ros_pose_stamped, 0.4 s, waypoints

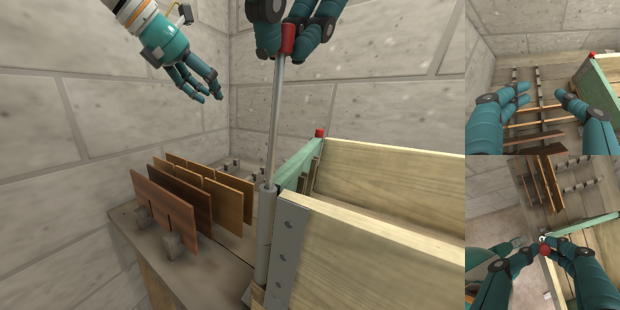R 326 91 1119, 15 24 -96, 93 -35 5, 7, tips 0 -12 145, 12 11 147, -12 13 146. L 477 287 1081, 71 -19 -68, -27 -96 -1, 38, tips 0 28 145, 12 -27 146, -12 -27 146. Base. Head 31 21. Camera 188 49 1076, 80 49 -35, 52 -85 0
right_pose: {position: {x: 0.3263, y: 0.0912, z: 1.1191}, orientation: {x: -0.812, y: -0.566, z: -0.130, w: 0.057}}
right_gripper: {position: 0.0066}
right_thumb: {thumb_x: 0.0000, thumb_y: -0.0117, thumb_z: 0.1453}
right_index: {index_x: 0.0115, index_y: 0.0112, index_z: 0.1466}
right_middle: {middle_x: -0.0115, middle_y: 0.0129, middle_z: 0.1464}
left_pose: {position: {x: 0.4768, y: 0.2872, z: 1.0815}, orientation: {x: 0.907, y: -0.125, z: 0.399, w: 0.052}}
left_gripper: {position: 0.0376}
left_thumb: {thumb_x: 0.0000, thumb_y: 0.0279, thumb_z: 0.1454}
left_index: {index_x: 0.0115, index_y: -0.0268, index_z: 0.1464}
left_middle: {middle_x: -0.0115, middle_y: -0.0268, middle_z: 0.1465}
base: {forward: 0.0000, left: 0.0000, turn_left: 0.000}
head: {pan: 0.549, tilt: 0.359}

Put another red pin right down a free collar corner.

right_pose: {position: {x: 0.3268, y: 0.0913, z: 1.0539}, orientation: {x: -0.812, y: -0.566, z: -0.130, w: 0.057}}
right_gripper: {position: 0.0000}
right_thumb: {thumb_x: 0.0000, thumb_y: 0.0038, thumb_z: 0.1379}
right_index: {index_x: 0.0115, index_y: -0.0010, index_z: 0.1414}
right_middle: {middle_x: -0.0115, middle_y: -0.0004, middle_z: 0.1411}
left_pose: {position: {x: 0.4767, y: 0.2870, z: 1.0813}, orientation: {x: 0.907, y: -0.125, z: 0.399, w: 0.052}}
left_gripper: {position: 0.0372}
left_thumb: {thumb_x: 0.0000, thumb_y: 0.0275, thumb_z: 0.1455}
left_index: {index_x: 0.0115, index_y: -0.0269, index_z: 0.1463}
left_middle: {middle_x: -0.0115, middle_y: -0.0269, middle_z: 0.1464}
base: {forward: -0.0001, left: 0.0001, turn_left: 0.000}
